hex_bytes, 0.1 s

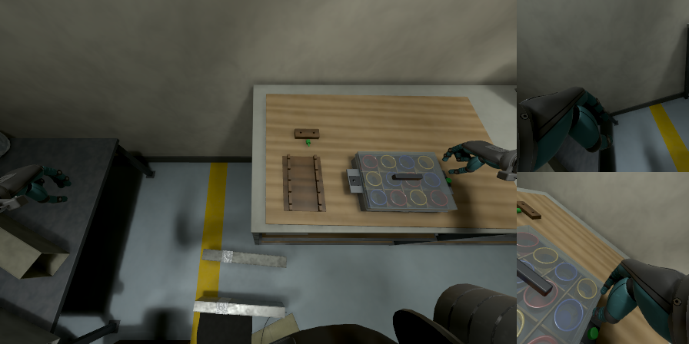R 630 575 280, -1 100 0, -8 0 100, 17, tips 15 25 125, 15 69 125, 7 44 74, -10 40 66. L -525 497 164, 0 100 0, 33 0 -94, 27, tips 15 -26 124, 23 -68 125, 6 -68 125, -10 -40 66. Base. Camera 697, 0 91 40, 100 0 0

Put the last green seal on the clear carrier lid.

8E288B7FE7F382271BD40800800800800800800800800800800800800800800800800800800B6C800800800800800800800800800800800800800800800
